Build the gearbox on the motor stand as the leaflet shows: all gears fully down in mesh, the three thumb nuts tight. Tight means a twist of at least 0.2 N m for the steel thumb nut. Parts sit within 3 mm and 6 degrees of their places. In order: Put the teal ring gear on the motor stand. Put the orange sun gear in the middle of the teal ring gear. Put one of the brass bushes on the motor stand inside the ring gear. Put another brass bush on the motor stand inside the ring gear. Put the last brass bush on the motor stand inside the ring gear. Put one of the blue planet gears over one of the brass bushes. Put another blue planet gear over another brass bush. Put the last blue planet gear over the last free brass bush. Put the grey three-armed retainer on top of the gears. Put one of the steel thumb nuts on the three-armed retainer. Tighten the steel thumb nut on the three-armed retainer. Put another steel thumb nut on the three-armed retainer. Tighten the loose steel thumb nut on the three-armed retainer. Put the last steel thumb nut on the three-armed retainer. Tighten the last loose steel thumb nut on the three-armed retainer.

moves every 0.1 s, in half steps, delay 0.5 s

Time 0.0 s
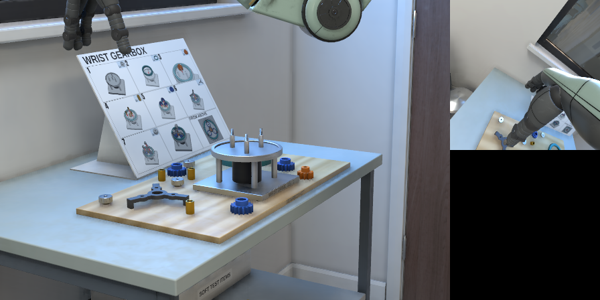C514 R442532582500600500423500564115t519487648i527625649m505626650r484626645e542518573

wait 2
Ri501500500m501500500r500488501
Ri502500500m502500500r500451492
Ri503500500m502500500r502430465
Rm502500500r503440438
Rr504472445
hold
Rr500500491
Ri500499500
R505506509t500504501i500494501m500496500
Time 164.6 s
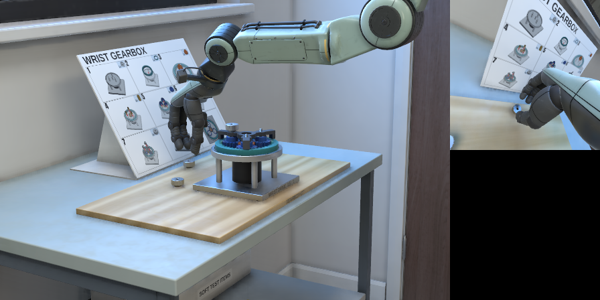C514 R478596656499600501447498585030t519532648i530581650m508581650r487548580e575525594

R499522503500490500500i500503500
R500528500500494500500
R500528500
R500524500
R500516500500500500500
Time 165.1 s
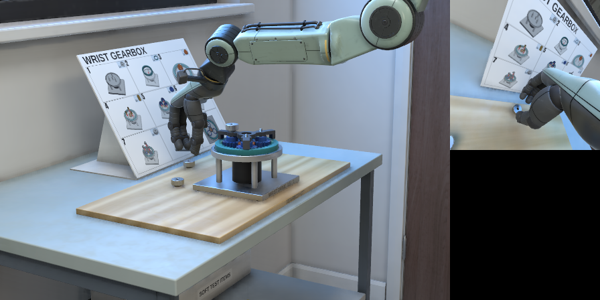C514 R478597656499600502446498584034t519530648i530583650m508583650r487548580e575525594

R500508500
hold
hold
hold
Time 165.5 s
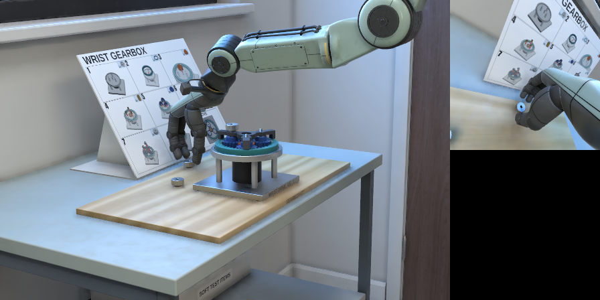C514 R478602657499600502442498582037t519528648i530584650m508585650r487548580e573524595

Rt501504500i500497500m500496500
Rt501505500i500496500m500495500
Ri500496500m500495500
Rt500504500i500496500m500495500
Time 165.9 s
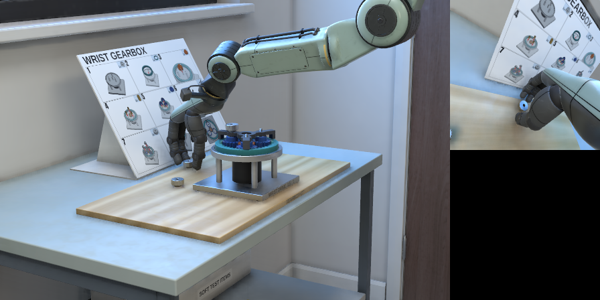C514 R478604657499600502442498582037t519528648i530584650m508585650r487548580e573524595

Rt500503500i500496500m500495500
Rt500503500i500496500m500495500
Rt500503500i500496500m500494500
Rt500504500i500496500m500499499
Rt500499500i500496500m500500499
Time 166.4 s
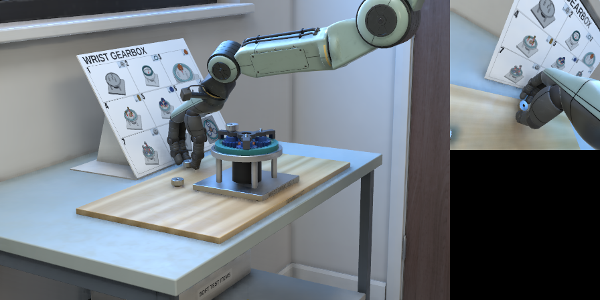C514 R478604657499600502442498582028t520532648i530580650m508579650r487548580e573524595

R500502500i500495500
Rt500506499i500498499m499495499r500500499
Rt501512497i499498498m499493498r500500496
R500498500t501509498i500500499m500496499
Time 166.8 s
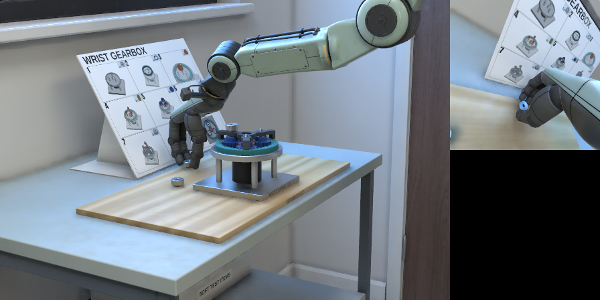C514 R478604657499600502442498582021t520535649i530575650m509574651r487548580e573524595

R500488500t501509498i499498500m500496499r500500496
R500474500500498500500t500510497i499496499m500495498r500500497
R500456500500488500500i499495499r500500497
R502440499500478500500t500511497m500493497r500500497
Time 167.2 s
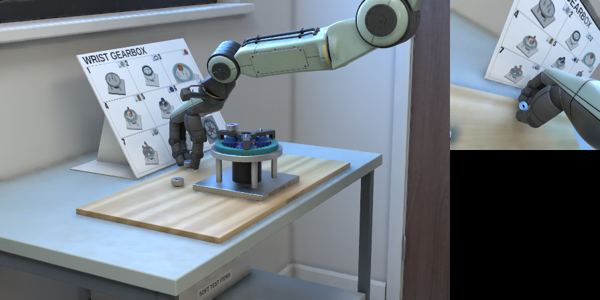C514 R478604657499600502442498582019t520535649i531573650m508573650r487548579e573524595

R505440496500468500500i499495498r500501497
R510446492500460500500t501513497i499494498m500492497r500501497
R516454486499454498500t501514496i499493498r500501497
R519458483498452501500t501515496i499494498
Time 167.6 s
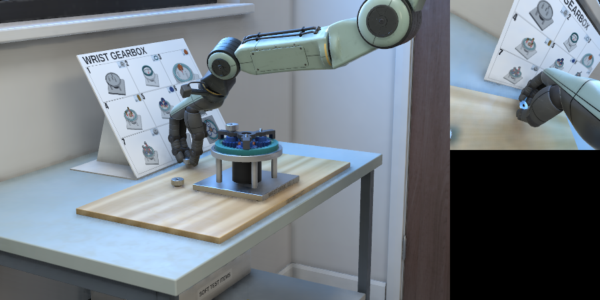C514 R478600657499600502441498580018t520537648i530574650m508574650r487548574e575525595

R528462476498448501500m499492497r500501498
R534466471499446498500r500502499
R541470465497442499500
R546476461497438499500
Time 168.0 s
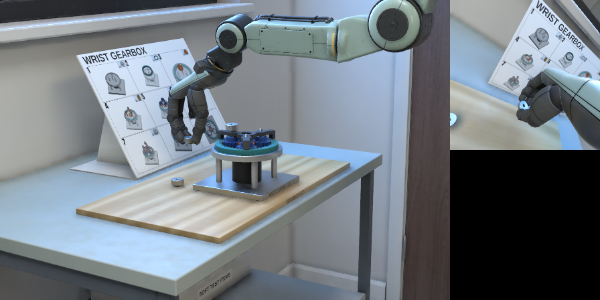C514 R480588655499600502422498562017t520537648i530573649m508573650r487549570e581526594

R551474457498434501500
R555472451497428499500
R562470447497418497500
R567468443497412497500
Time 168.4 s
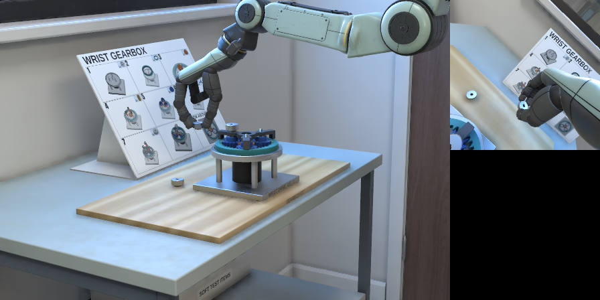C514 R486579649498600502404498527017t520537648i530573649m508573650r487551568e587528593

R568468440497408499500
R568476440497410497500
R556500449496424495500
R542524462496442495500
